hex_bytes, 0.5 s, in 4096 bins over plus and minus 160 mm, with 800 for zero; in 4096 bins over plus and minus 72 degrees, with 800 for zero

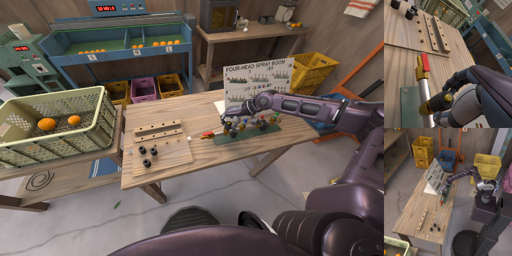R 174 469 387, 1 100 -1, -87 1 50, 35, tips 12 15 104, 20 63 105, 5 63 105, -8 34 55, -18 33 50. Base. Head -9 52. Camera 573, 0 79 61, 100 0 0

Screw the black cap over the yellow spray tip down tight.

7FC80B8077FA7FA204B147FE8408007F37C18008007BF801800800800800800800800800800800800
